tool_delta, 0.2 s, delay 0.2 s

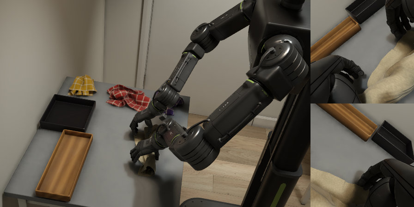R 59 1075 1127, 8 99 -14, -99 10 14, 34, tips 13 16 104, 18 63 105, 3 62 105, -11 64 102, -23 65 92. L 80 1074 999, 12 99 10, 99 -11 -13, 69, tips 13 0 105, 18 -79 105, 3 -83 105, -11 -78 102, -23 -79 90. Base. Camera 1111, 7 63 77, 99 -11 0

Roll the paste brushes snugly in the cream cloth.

R497478483482500498511t500494500i500505500m500506500r500505500l500506500 L506492477488500499485t500492500i500508500m500509500r500506500l500505502
